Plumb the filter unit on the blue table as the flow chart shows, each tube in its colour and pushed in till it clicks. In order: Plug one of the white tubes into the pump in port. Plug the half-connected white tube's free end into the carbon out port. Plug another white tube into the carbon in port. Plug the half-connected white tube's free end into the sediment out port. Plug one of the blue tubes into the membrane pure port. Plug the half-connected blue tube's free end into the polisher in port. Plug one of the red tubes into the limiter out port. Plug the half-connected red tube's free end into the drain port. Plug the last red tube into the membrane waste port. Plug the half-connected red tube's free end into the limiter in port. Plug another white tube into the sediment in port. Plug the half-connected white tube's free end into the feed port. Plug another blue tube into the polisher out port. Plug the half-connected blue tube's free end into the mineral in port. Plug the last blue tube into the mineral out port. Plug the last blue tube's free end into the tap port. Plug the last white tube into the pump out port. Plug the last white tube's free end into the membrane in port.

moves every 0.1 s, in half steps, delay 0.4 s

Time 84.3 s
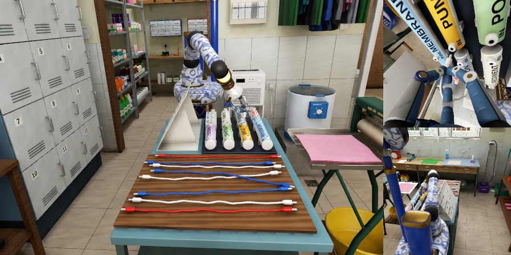C522 R556602561549584524449505586000t500492648i505503647m492507648e502523619

R499510494
R504508502
R507508508
R507508508
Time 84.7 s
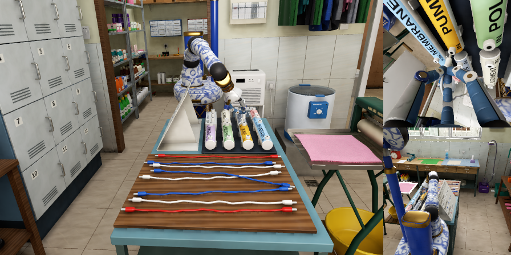C522 R555604558549583527449502586000t500492648i505503647m492507648e503529616

R502508503
R498506501
R499506498
R499506498
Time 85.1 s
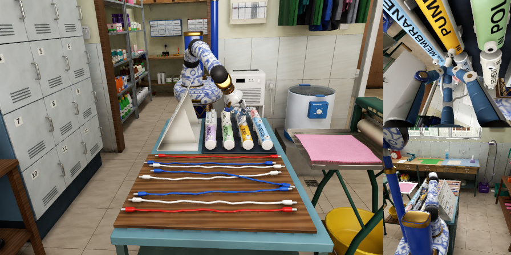C522 R556606559549582529449500586000t500492648i505503647m492507648e504533615

R499506498
hold
hold
hold
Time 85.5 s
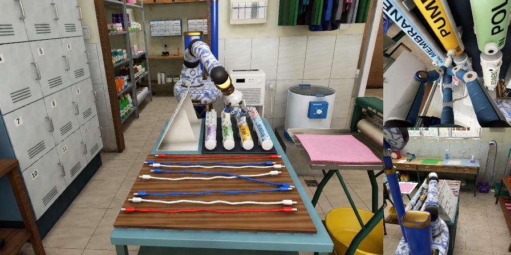C522 R556607558549582529449500586000t500492648i505503647m492507648e504533615

R500506500
R500510500
R500516500
R499516498
R499516498
